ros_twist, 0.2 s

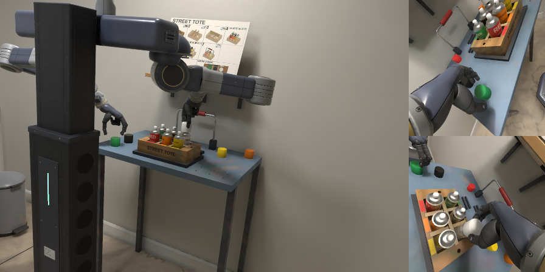R 471 -82 161, 0 0 -100, 76 65 0, 37, tips 15 19 124, 23 71 125, 6 72 126, -10 43 56, -22 42 51. L 380 254 70, 0 0 -100, -77 64 0, 60, tips 15 -9 124, 24 -84 126, 6 -85 125, -10 -40 66, -22 -39 60. Base. Camera -727 -706 460, 88 39 -25, 43 -90 11

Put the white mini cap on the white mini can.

right_twist: {linear: {x: 0.010, y: 0.001, z: -0.038}, angular: {x: 0.02, y: -0.05, z: 0.00}}
right_gripper: {position: 0.021}
right_thumb: {thumb_x: 0.017, thumb_y: 0.104, thumb_z: -0.065}
right_index: {index_x: -0.006, index_y: -0.057, index_z: -0.027}
right_middle: {middle_x: -0.004, middle_y: -0.056, middle_z: -0.032}
right_ring: {ring_x: 0.001, ring_y: -0.002, ring_z: 0.006}
right_little: {little_x: 0.000, little_y: 0.000, little_z: 0.000}
left_twist: {linear: {x: 0.000, y: 0.000, z: 0.000}, angular: {x: 0.00, y: 0.00, z: 0.00}}
left_gripper: {position: 0.060}
left_thumb: {thumb_x: 0.000, thumb_y: 0.000, thumb_z: 0.000}
left_index: {index_x: 0.000, index_y: 0.000, index_z: 0.000}
left_middle: {middle_x: 0.000, middle_y: 0.000, middle_z: 0.000}
left_ring: {ring_x: 0.000, ring_y: 0.000, ring_z: 0.000}
left_little: {little_x: 0.000, little_y: 0.000, little_z: 0.000}
cmd_vel: {linear: {x: 0.000, y: 0.000}, angular: {z: 0.00}}
